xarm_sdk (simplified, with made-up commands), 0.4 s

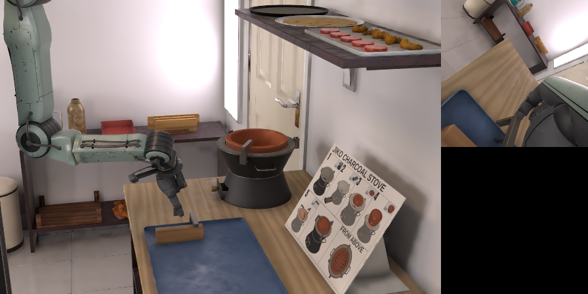R 435 -46 111, 34 -3 -94, 9 100 0, 51, tips 20 7 149, 19 103 150, 8 52 79, -13 49 71. Base. Camera 57 -1643 860, 29 90 -33, 95 -30 0
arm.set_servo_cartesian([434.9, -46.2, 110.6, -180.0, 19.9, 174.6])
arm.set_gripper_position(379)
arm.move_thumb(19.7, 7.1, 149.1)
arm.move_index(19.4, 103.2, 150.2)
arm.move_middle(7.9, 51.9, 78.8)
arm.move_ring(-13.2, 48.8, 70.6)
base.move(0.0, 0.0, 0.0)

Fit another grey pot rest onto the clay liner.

arm.set_servo_cartesian([435.2, -45.3, 113.2, -180.1, 19.8, 174.6])
arm.set_gripper_position(268)
arm.move_thumb(21.7, 45.7, 144.1)
arm.move_index(23.3, 65.2, 144.2)
arm.move_middle(7.9, 52.8, 76.2)
arm.move_ring(-13.2, 50.0, 68.2)
base.move(-0.1, 0.0, 0.0)
